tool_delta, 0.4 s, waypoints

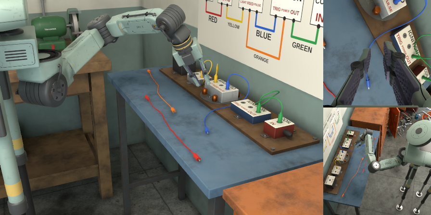R 133 401 1140, 44 86 25, 90 -42 -13, 23. Base. Camera 542, 0 41 91, 100 1 0

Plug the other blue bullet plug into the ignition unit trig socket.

R394505512532462492500 B500500500
